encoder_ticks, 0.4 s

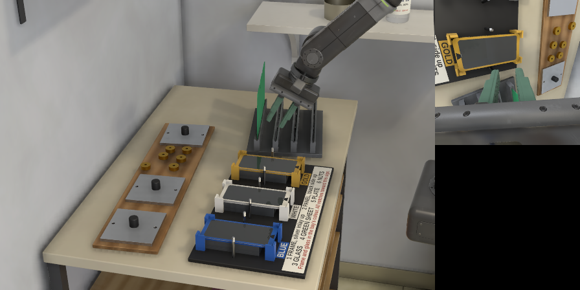R joints -7 26 109 3 18 82, 522 -8 167, 44 7 -89, 87 19 45, 24. Torso joints 469. Base. Camera 17 1526 948, 35 -81 -47, -92 -39 -2
1972,2339,3292,2081,2257,2985,24,469,0,0,2048

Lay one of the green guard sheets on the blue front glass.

2082,2417,3047,2073,2592,2874,24,469,0,0,2048
